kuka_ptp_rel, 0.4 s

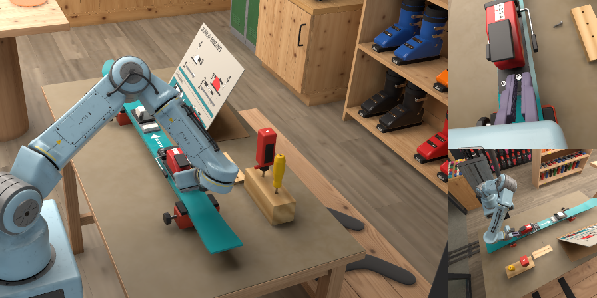R joints 149 -62 126 108 -42 -126 -112, 556 121 110, 0 83 -56, 100 0 1, 8. Torso joints 569. Base. Camera 38 -1106 1069, 37 75 -55, 91 -41 5

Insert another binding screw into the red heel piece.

PTP_REL {A1 0.15, A2 -0.82, A3 0.39, A4 -0.12, A5 0.45, A6 0.17, A7 -0.59}
GRIP(0.0)
